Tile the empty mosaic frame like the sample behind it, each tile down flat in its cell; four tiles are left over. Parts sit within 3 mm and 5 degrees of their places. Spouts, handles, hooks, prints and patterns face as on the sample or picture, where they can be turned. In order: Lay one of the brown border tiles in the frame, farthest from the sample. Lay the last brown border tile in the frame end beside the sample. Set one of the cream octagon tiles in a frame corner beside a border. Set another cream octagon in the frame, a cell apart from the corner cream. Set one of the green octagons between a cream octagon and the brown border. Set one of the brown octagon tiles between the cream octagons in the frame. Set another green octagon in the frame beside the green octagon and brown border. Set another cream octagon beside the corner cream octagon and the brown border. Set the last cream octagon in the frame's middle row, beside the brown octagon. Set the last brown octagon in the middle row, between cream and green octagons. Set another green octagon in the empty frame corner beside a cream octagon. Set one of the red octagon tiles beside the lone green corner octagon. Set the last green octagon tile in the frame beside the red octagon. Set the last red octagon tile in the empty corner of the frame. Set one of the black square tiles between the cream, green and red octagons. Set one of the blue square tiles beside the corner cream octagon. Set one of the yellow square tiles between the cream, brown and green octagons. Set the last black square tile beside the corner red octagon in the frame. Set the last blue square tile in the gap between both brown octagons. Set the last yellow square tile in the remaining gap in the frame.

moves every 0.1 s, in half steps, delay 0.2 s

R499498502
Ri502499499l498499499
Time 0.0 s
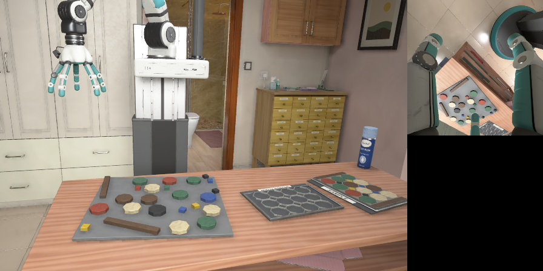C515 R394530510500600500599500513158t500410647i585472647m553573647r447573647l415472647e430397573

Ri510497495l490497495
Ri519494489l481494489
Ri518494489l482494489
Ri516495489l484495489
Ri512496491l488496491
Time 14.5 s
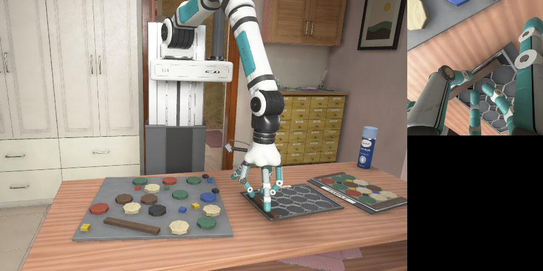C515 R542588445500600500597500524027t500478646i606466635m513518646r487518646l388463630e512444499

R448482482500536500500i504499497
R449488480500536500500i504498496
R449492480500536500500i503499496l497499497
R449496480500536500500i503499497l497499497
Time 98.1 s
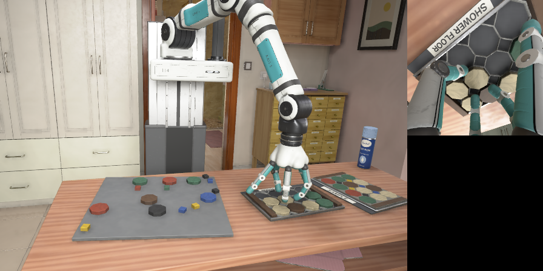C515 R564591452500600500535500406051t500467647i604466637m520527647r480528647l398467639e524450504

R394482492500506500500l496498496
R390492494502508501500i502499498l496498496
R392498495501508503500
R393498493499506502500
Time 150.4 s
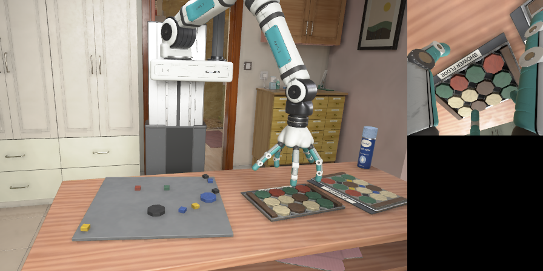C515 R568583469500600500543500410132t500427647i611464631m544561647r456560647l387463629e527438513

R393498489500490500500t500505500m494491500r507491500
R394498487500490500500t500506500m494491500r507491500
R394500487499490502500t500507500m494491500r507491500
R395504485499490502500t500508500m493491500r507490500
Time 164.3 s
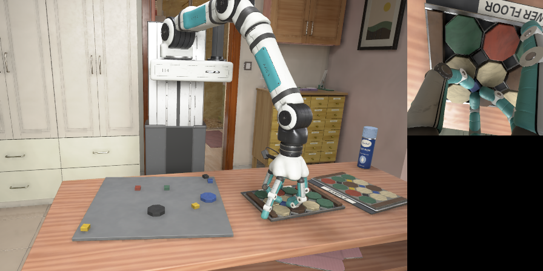C515 R562598444500600500591500459015t500484633i602467638m509512633r490512633l397466637e522459500

Rt500498500m501502500
Rt500498500i504499497m502503500r498503500l497499497
Rt500498500i507497495r499502500l494498495
Ri508497493l493498494
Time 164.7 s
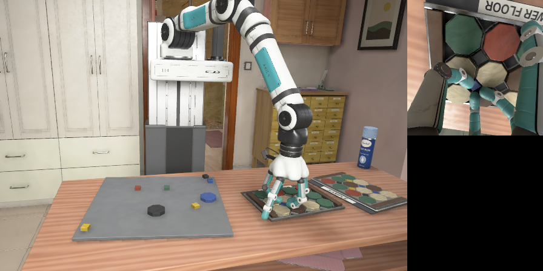C515 R562598444500600500591500459016t500483633i602467638m509513633r490513633l397466637e522459500

R498496504i506498495r500501500l494498495
R498486504
R495474502500502500500t500499500i504499496m501501500r499502500
R482462495500506500500t500497500m502502500r498503500l498500499
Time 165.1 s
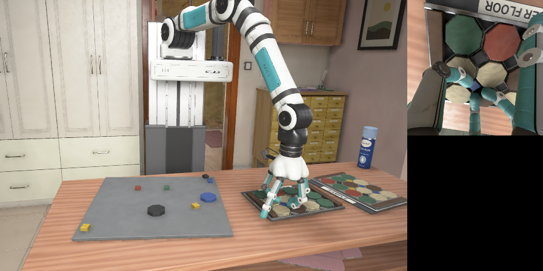C515 R562598444500600500591500459021t500481633i609465633m511515633r489515633l390464631e522458500

R464454490500512500500
R435458482500520500500i502499498
R411470476500524500500
R399484472500524500500l498499498
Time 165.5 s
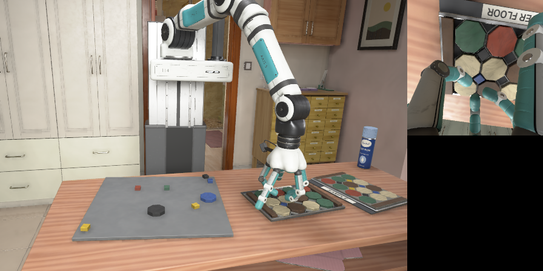C515 R559591443500600500589500455026t500479633i609465633m512517633r487517633l387463629e520453500

R397492473500524500500i504499496l498499498
R398496471500526500500
R399498472502526501500
R399498472501524503500
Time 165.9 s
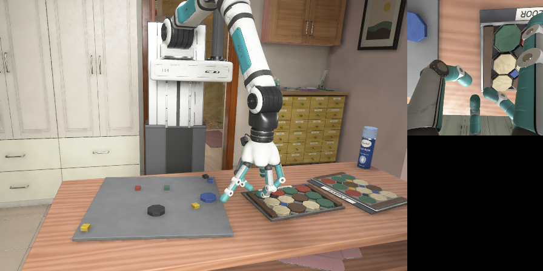C515 R538587436501600500579499439027t500478633i609465633m513517633r487518633l388464630e509446496

R398498471499524502500
R397498473498526499500
R397498473500526500500
R398498471499524502500
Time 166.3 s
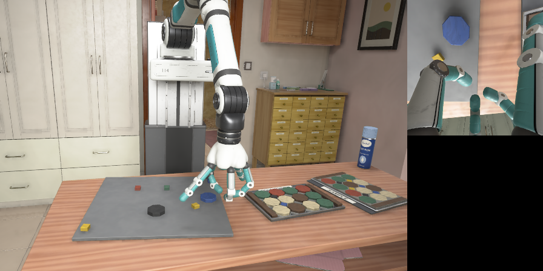C515 R516587430500600500566500425027t500478633i609465633m513517633r487518633l387463629e497445492

R399498472499524502500
R399498472500526500500
R398500471500526500500
R398498471500526500500
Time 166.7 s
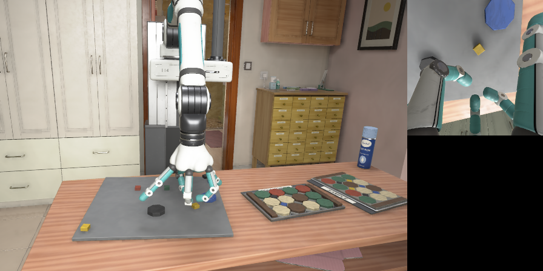C515 R493587423500600500550500414027t500478633i609465633m513517633r487518633l387463629e484446489

R398498471499524502500
R399500474499524502500
R399500474500526500500
R399500472500526500500
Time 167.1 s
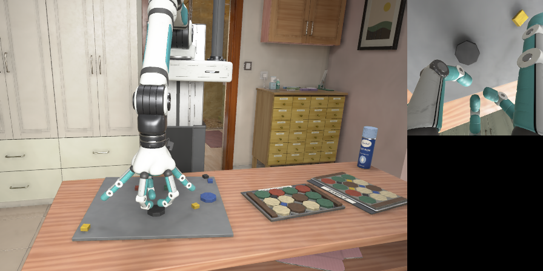C515 R471587416500600500532500405027t500478633i609465633m513517633r487518633l387463629e471450487

R402502471499524502500
R411506476499524502500
R424506481500524500500
R444506486500520500500
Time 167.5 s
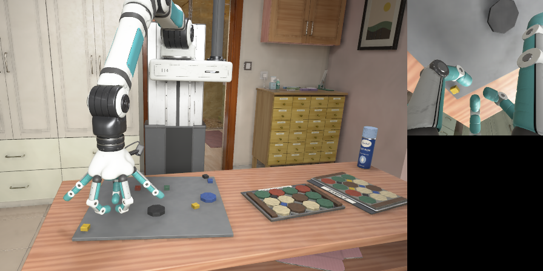C515 R449587410500600500514500401027t500478633i609465633m513517633r487518633l387463629e460458486

R464506490499514502500
R482502495499508502500
hold
hold
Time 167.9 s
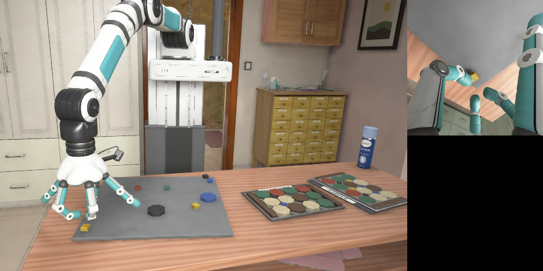C515 R436589406500600501498501400027t500478633i609465633m513517633r487518633l387463629e453466486

hold
hold
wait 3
R504516502
R504534502498502499500
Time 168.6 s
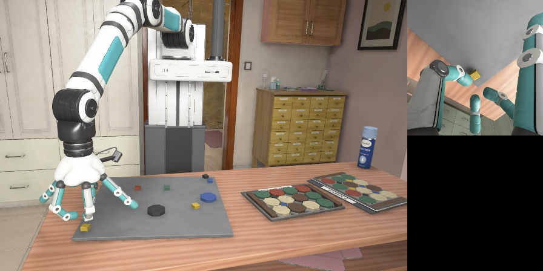C515 R435589406500600500497500400027t500478633i609465633m513517633r487518633l387463629e453466486

R501538503
R499528502
R499518502
R499508502
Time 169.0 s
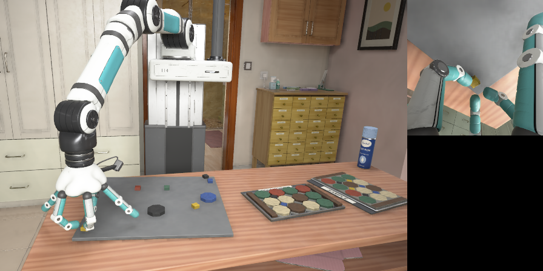C515 R436596406500600500496500400027t500478633i609465633m513517633r487518633l387463629e453471485

hold
R501500503
Rt500502500m499499500r501498500
Rt500505500m497496500r503496500
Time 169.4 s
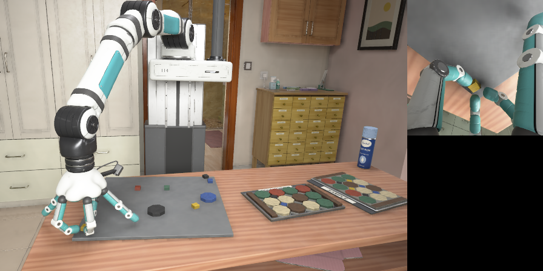C515 R436598406500600500496500400027t500478633i609465633m513517633r487518633l387463629e453474485

Rt500505500r503496500
Rt500505500m497496500r503496500
Rt500505500m497496500r503496500
Rt500505500m497496500r503496500
Rt500501499m499499499r501499499
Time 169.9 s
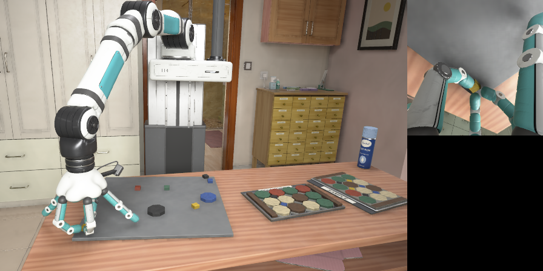C515 R436598406500600500496500400017t500484633i609465633m510513633r490514633l387463629e453474485

Rt500502497i502499498m498498497r502498497l502501502
Ri500499500l504501504
R501490503i499500501m499499499r501498498l505502504
R503476504t500502499m500499499l504501504
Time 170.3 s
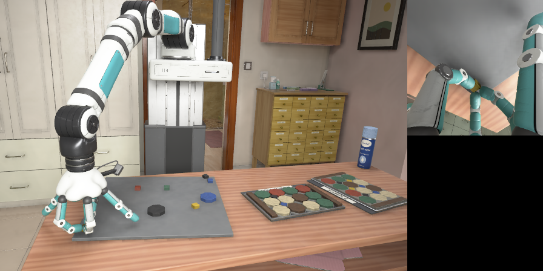C515 R436598406500600500496500400014t500485633i609465633m509512633r491513633l388464630e453474485

R519464508500502500500
R540460514500504500500i499501501
R569468523500506500500
R589478529500506500500l501500501
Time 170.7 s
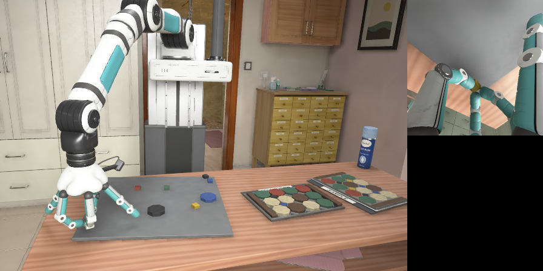C515 R437594406500600500496500400015t500485633i608465634m509512632r491513633l393465635e454469485

R599488531502506501500
R600494532502508501500
R600498534500508500500
R598498533499506497500
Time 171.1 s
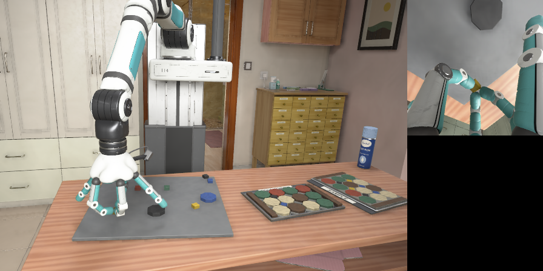C515 R455589412500600500491500400015t500485633i607465635m509512632r491513633l393465635e463457486

R598498533501506498500
R600496532500508500500
R600498532500508500500
R599498531501506498500
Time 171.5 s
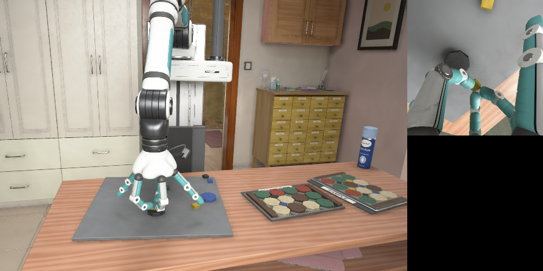C515 R477589419500600500486500401015t500485633i607466635m509512632r491513633l394465635e475450487

R598498533501506498500
R596496532500508500500
R598498533500508500500
R599498531499506497500
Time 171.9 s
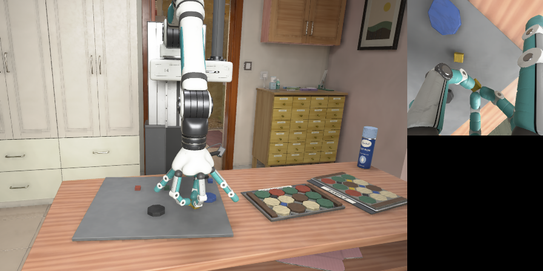C515 R500589426500600500480500402015t500485633i607466635m509512632r491513633l394465635e488447489

R597498531501506498500t500502498i499500500r500498498
R596498532501508498500
R598498533500508500500i499500501m500498500r500498499
R599498531500506500500i496501503
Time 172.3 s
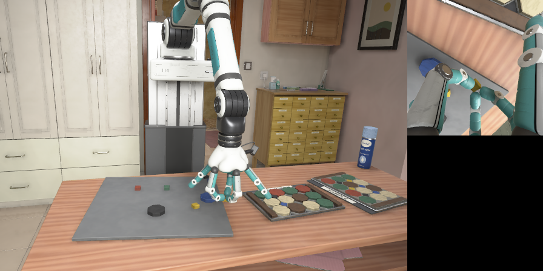C515 R522589432500600500475500403015t500485633i606466635m509512632r491513633l394465635e500447493

R597498531499506497500
R596498532499508497500i499500501
R596498532500508500500i499500500m499499498
R598498533500506500500
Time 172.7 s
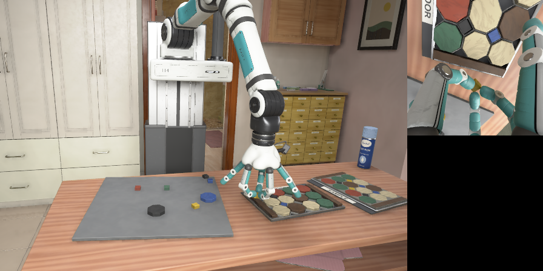C515 R544589439500600500469500405015t500485632i603467637m510512633r490512633l394465635e513449498

R598502533501506498500t500502499i501500499
R594506531501508498500i500501500
R584510528499508497500
R571512524498506499500
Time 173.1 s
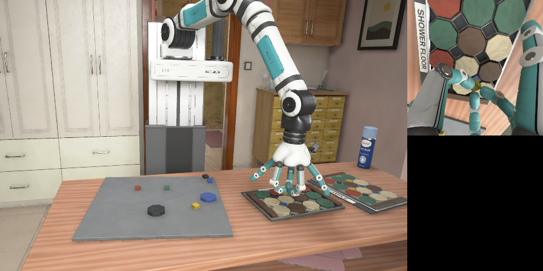C515 R566590446500600500464500407015t500485632i602467638m510512632r490512633l394465635e524453503

R552512518500504500500
R532508512501504498500
R514504507
hold
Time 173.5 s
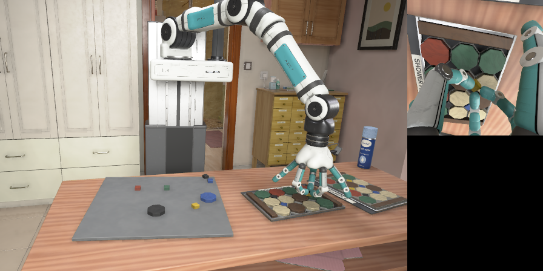C515 R583593451499600500460500409015t500485632i602467638m510512632r490512633l394465635e532461507

hold
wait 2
Rm498499499r502499499
R496498500
hold
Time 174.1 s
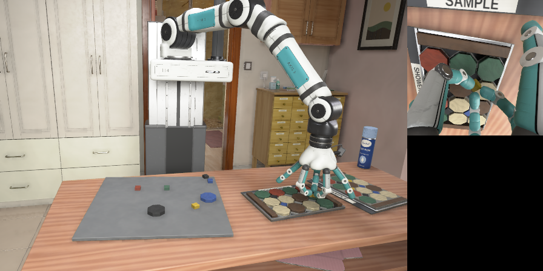C515 R585593452500600500458500409015t500485632i602468638m510512632r490512633l394465635e532462508

hold
R496496503
hold
R497498501
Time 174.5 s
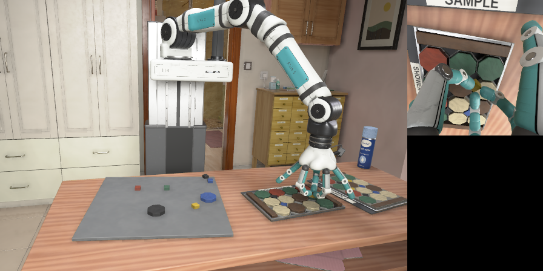C515 R585593452500600500458500409015t500485632i602468638m510512633r490513633l394465635e532462507

R499506502
R498514504500498500500
R498514504
R499510502
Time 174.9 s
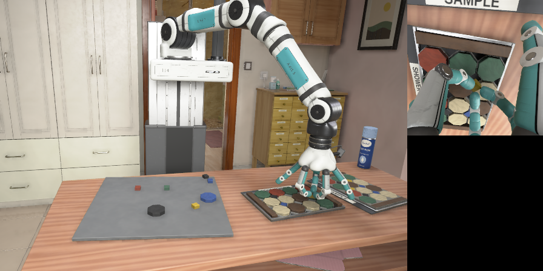C515 R584595452500600500459501409015t500485632i602468638m510512633r490513633l394465635e532463507

R499508502
R496506503t500501499r502499499
Rt500501500m499500500r501500500
Rt500499500m500501500r499500500
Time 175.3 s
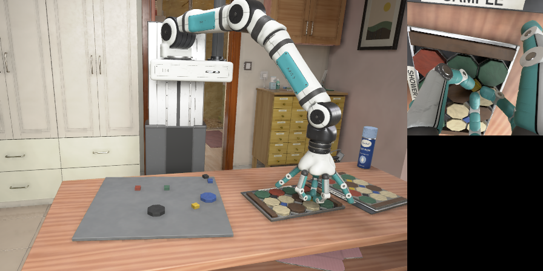C515 R585598452500600500459500409015t500485632i602468638m510512633r490513633l394465635e533466507

Rm501501500r499501500
Rt500498500
Rt500497500i505498497m502502500r499502500l497499497
Rt500497500i508497494m501502500l495499496
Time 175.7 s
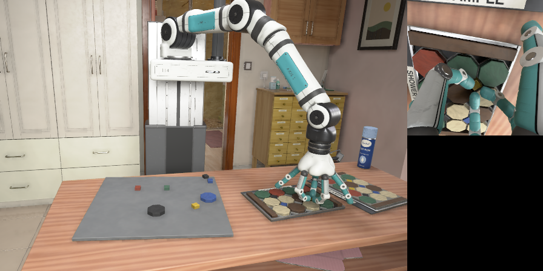C515 R584598452500600500459500409016t500485632i602468638m510513633r490513633l394465635e533466507

Ri508497494
R499496502i505498496l494498494
R499486502l496499496
R496474503t500498500i502499498m501501500r499502500l496499497
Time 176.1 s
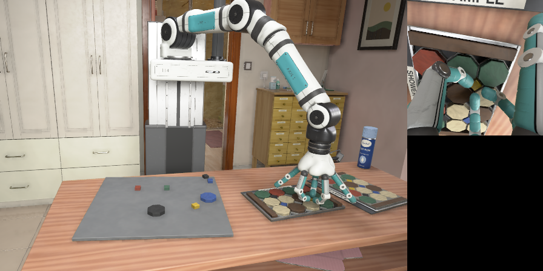C515 R584598452500600500459500409021t500481632i610465632m511515633r489515633l391465633e533466507

R482462509500504500500t500497500i502499498m502502500r498503500l498499498
R464454517500510500500l497499497
R437458530500514500500
R415468541500518500500
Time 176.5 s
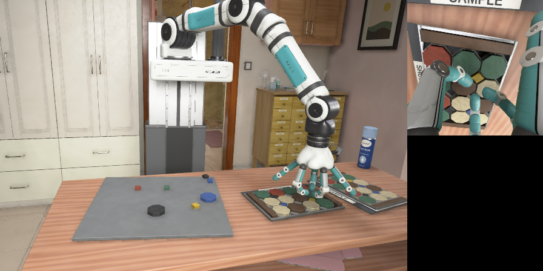C515 R582592453500600500457500410025t500479632i612464630m512516633r488517633l389464631e532460508

R405482547500520500500
R402494548500520500500
R401498547499518502500
R401498547501518503500
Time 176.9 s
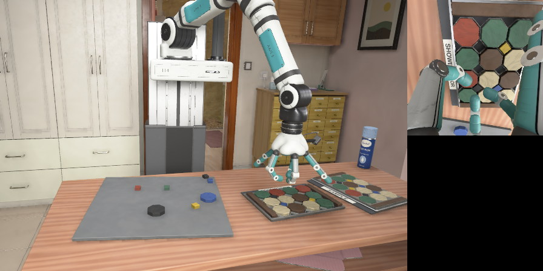C515 R564586462501600500445500416027t500478632i613463629m513517633r487518633l387463629e526443509

R402498548502520501500
R402500548500520500500
R402498548500518500500
R402498548502518501500
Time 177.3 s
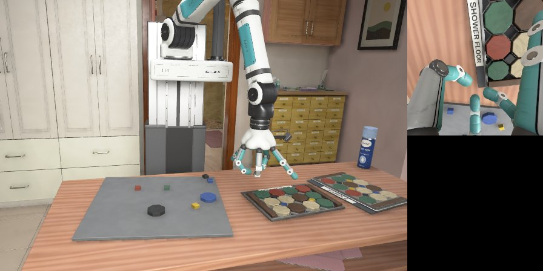C515 R542587472500600500433500425027t500478632i613463629m513517633r487518633l387463629e518433509

R401500547502520501500
R403504546500520500500
R414506543499518502500
R427508536499518502500
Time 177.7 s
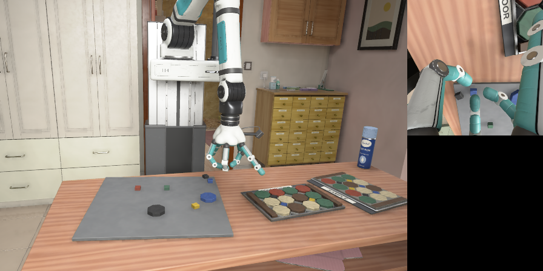C515 R521587482501600500423501436027t500478632i613463629m513517633r487518633l387463629e508427507

R446508526500516500500
R463506519502512501500
R481502510
hold
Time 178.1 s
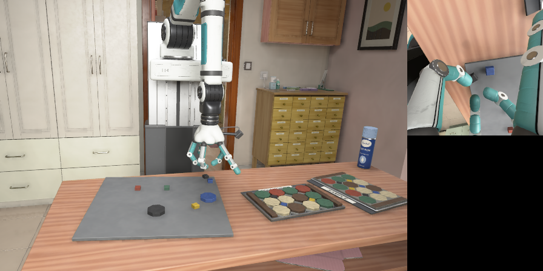C515 R507589489500600500416500446027t500478632i613463629m513517633r487518633l387463629e501425505

R497498501
hold
R497502501
R499518502
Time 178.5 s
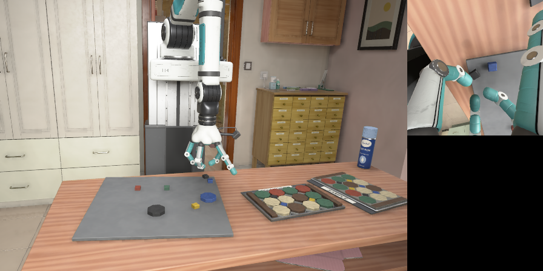C515 R505589490500600500415500447027t500478632i613463629m513517633r487518633l387463629e500426504

R499534502
R499536502
R497528501
R496518503
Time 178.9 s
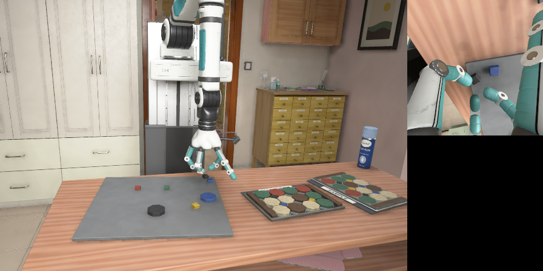C515 R505594490500600500415500447027t500478632i613463629m513517633r487518633l387463629e501430502

R499508502498502499500
R499502502
hold
Rt500502500m499499500r502498500
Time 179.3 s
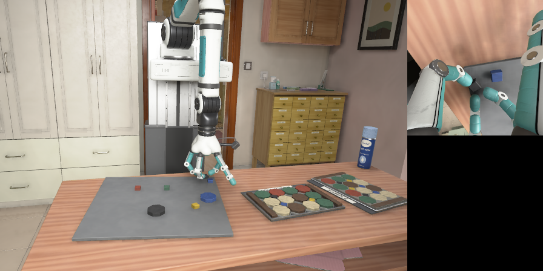C515 R506598490500600500415500448027t500478632i613463629m513517633r487518633l387463629e501434499

Rt500505500m497496500r503496500
Rr503496500
Rt500505500m497496499r503495499
Rt500504500m497496499r503495499
Rt500505500m497496500r503496500
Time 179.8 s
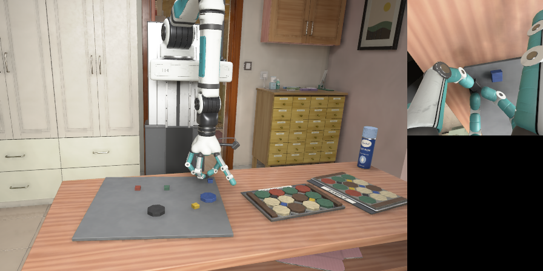C515 R505598490500600500415500448017t500484632i613463629m510513633r490514633l387463629e501434499

Rt500501500m499500500r501500500
Rt500502498i499500501m499499498r501498498l503501502
Ri497501503r501498497l505502505
R497490501i496501504m499498498l506502505
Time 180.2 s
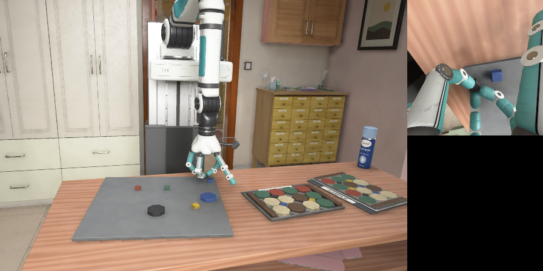C515 R505598490500600500415500448014t500485633i613463629m509513634r491513634l387463629e501434499

R502478501500498500500i496502504l506502505
R519466494500494500500
R541460486500488500500i498501502l504501503
R569468475500484500500
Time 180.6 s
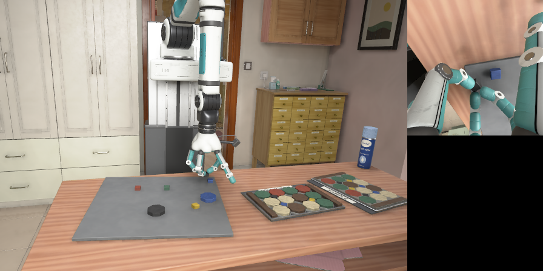C515 R506595490500600500415500447015t500485633i609465633m509513633r491512633l394466635e501432500

R591480469500480500500
R602490465500478500500
R603496464501478498500
R602498465501478498500
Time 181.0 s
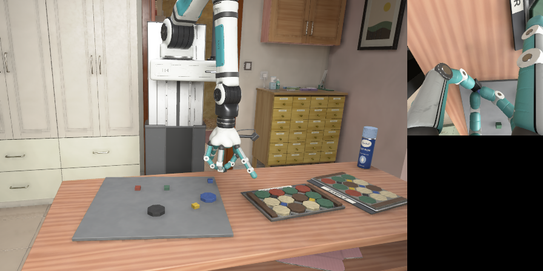C515 R523589484499600500423499436015t500485633i607466635m509513633r491512633l397466637e508428506

R602498465498478499500
R602498465498480499500
R602498465501480498500
R600502464501478498500
